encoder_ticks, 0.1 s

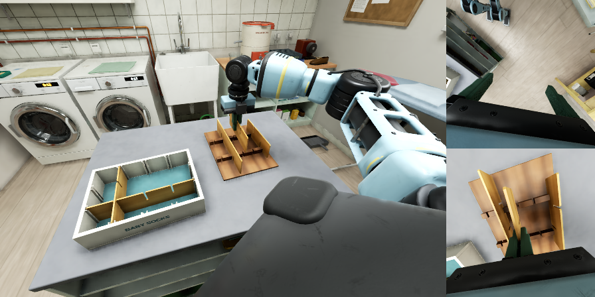R joints 123 67 -91 83 91 -92 -133, 528 -492 103, 0 0 -100, -51 -86 0, 3. L joints 28 116 26 118 124 -97 37, 356 384 291, 0 0 -100, 0 100 0, 110. Torso joints 377. Base. Head -46 41. Camera 183 -61 467, 52 -55 -65, -72 -69 0
3449,2815,1008,2996,3087,996,531,3,2367,3363,2347,3394,3463,939,2468,110,377,0,0,2048,1523,2513

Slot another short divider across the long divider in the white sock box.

3471,2800,1028,3012,3094,957,660,0,2366,3363,2347,3394,3463,939,2468,110,377,0,0,2048,1523,2513
